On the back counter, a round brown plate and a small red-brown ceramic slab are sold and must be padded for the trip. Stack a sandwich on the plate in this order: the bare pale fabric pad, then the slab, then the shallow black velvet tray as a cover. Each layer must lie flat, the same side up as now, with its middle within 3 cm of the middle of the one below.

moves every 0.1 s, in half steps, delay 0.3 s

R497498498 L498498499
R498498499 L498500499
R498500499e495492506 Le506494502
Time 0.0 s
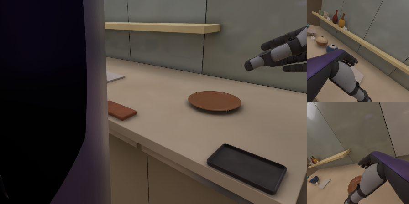C523 R577528396428542555559495581168t526482716i537682718m507683719r478684713l451681680e579585244 L410523495585552508511496401168t526518716i537318718m507317719r478316713l451319680e321587395

Re493488502 L497500498e508492496
Re490484500 Le509488492
Re488480496 Le508484486
Re486476495 Le510482483
R500500497e484474495 Le513480480
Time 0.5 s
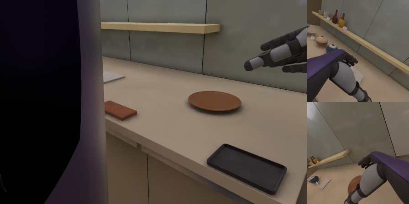C523 R577528396428541555559495581168t526482716i537682718m507683719r478684713l451681680e579584244 L410523495585552508511496401168t526518716i537318718m507317719r478316713l451319680e321587394

Re484472495 Le513478477
Re484470495 Le513476477
Re484468495 Le514476478
Re485468496 Le513476480
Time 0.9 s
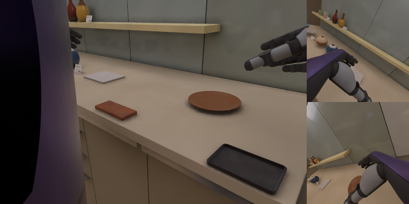C523 R577528396428542555559495581168t526482716i537682718m507683719r478684713l451681680e576580240 L410523495585552507511496401168t526518716i537318718m507317719r478316713l451319680e322584388

Re487470498 Le510476483
R497498498e489472502 Le512478487
Re492474504 Le513480492
Re495478506 L498496499e511482498
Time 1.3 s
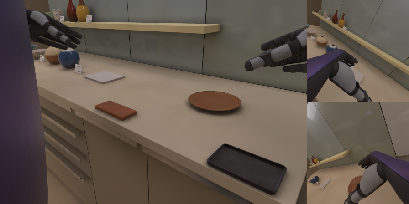C523 R577528396428541555559495581168t526482716i537682718m507683719r478684713l451681680e572574237 L410523495585552507511496401168t526518716i537318718m507317719r478316713l451319680e324579381

R500498497e497482508 Le510486503
Re499488512
hold
L497498498
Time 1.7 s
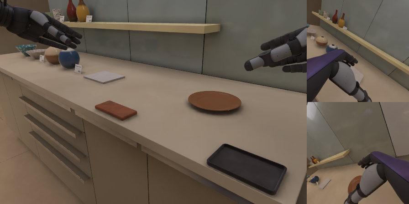C523 R577528396428542555559495581168t526482716i537682718m507683719r478684713l451681680e569569234 L410523495585552507511496401168t526518716i537318718m507317719r478316713l451319680e325575376

hold
hold
hold
hold
